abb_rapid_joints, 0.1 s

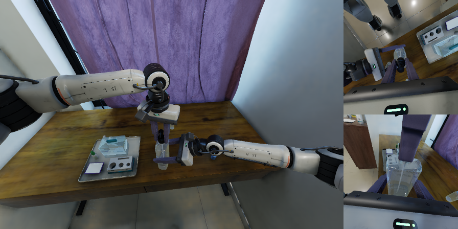R joints 51 45 -83 107 -100 19 -26, 446 19 108, 27 82 -50, 95 -31 0, 78. L joints 94 13 -90 90 -86 91 -123, 439 3 220, 0 0 -100, 35 94 0, 31. Torso joints 381. Base. Head -6 42. Camera 153 -9 606, 74 -8 -67, -10 -99 0
T_ROB_R: MoveAbsJ [50.9,45.2,-83.2,106.9,-100.2,19.5,-25.8], vmax, fine, tool0;
T_ROB_R: g_MoveTo 78.4;
T_ROB_L: MoveAbsJ [93.8,12.8,-90.5,90.4,-86.1,90.6,-122.8], vmax, fine, tool0;
T_ROB_L: g_MoveTo 30.7;
Set_torso [380.5];
Set_base [0.0,0.0,0.0];
Set_head [-6.0,42.0];

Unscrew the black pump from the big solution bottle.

T_ROB_R: MoveAbsJ [50.4,45.2,-82.8,107.3,-103.1,19.5,-23.1], vmax, fine, tool0;
T_ROB_R: g_MoveTo 72.7;
T_ROB_L: MoveAbsJ [94.2,12.9,-90.7,90.4,-85.7,90.3,-98.4], vmax, fine, tool0;
T_ROB_L: g_MoveTo 0.0;
Set_base [-0.1,0.0,0.0];
